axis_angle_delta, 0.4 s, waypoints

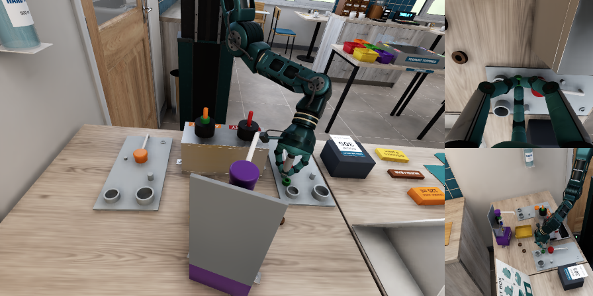R 458 205 57, 0 0 -100, -83 55 0, 6, tips 0 -11 153, 10 6 152, -10 6 153. Base. Camera 898 -80 505, -77 15 -62, 12 99 10

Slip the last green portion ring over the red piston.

position: 0.3 1.2 0.0; rotation: 0.00 0.00 -1.00 2.5; gripper: 3.7; thumb: 0.0 -1.6 0.0; index: 1.3 0.7 0.0; middle: -1.4 0.7 0.0
base: 0.0 0.0 0.0
